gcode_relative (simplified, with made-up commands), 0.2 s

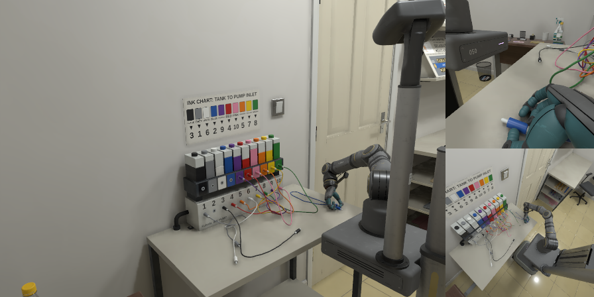R 351 -172 2, -67 2 -74, 2 100 1, 12, tips 15 22 90, 14 57 91, 5 37 62. Base. Camera -468 1041 696, 79 -56 -26, -59 -81 -5

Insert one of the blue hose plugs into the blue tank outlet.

G91 G1 X0.0 Y0.0 Z0.0 A0.0 B0.0 C0.0 S11.4
